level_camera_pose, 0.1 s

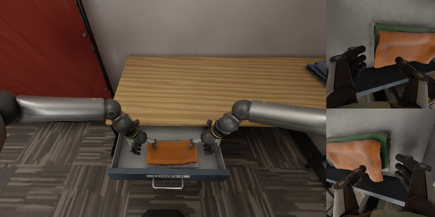R 183 689 335, -33 94 0, 94 33 -1, 70, tips 0 -45 145, 23 43 147, 0 43 147, -23 43 147. L -85 689 335, 33 95 0, 95 -33 -1, 70, tips 0 45 145, 23 -43 147, 0 -43 147, -23 -43 147. Base. Head 0 49. Camera 1442, 0 75 66, 100 0 0
R546672334467594500594533499070t500500500i500500500m500500500r500500500 L479672334533595500595467499070t500500500i500500500m500500500r500500500 B500500500 E500500

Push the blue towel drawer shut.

R546669333467594500594533499070r500501500 L478669334533595500595467499070 E500501
